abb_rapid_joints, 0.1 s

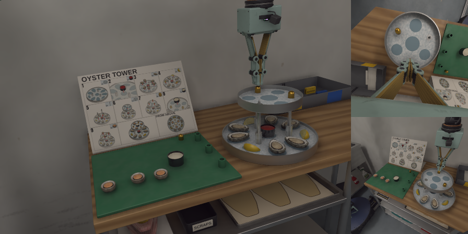R joints -27 61 53 0 66 115, 958 463 218, 0 0 -100, -100 -3 0, 0. Torso joints 222. Base. Camera 400 -397 505, 25 89 -38, 95 -31 -9
MoveAbsJ [-26.6,60.9,53.1,-0.1,66.0,115.1], vmax, fine, tool0;
g_MoveTo 0.0;
Set_torso [222.0];
Set_base [0.0,0.0,0.0];

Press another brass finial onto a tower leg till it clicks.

MoveAbsJ [-26.6,61.0,53.2,-0.1,65.8,115.1], vmax, fine, tool0;
Set_base [0.0,0.1,0.0];
